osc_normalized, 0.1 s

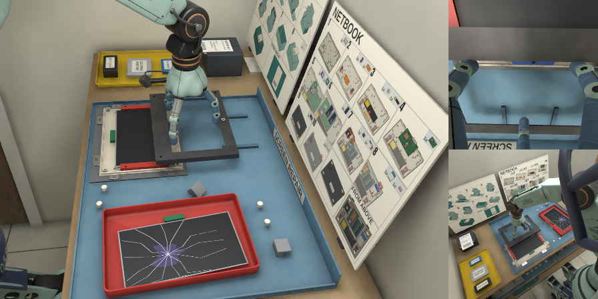R 471 158 63, 1 0 -100, 57 82 0, 132, tips 0 -76 147, 65 41 147, -60 36 149. Base. Camera 297 -645 662, 25 73 -64, 96 -28 6

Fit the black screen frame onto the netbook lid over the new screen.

[-0.122, 0.031, 0.001, -0.001, -0.011, -0.015, -1.00, 0.000, 0.003, 0.007, 0.006, -0.006, 0.002, 0.000, 0.000, -0.006, 0.000, 0.000, 0.000]
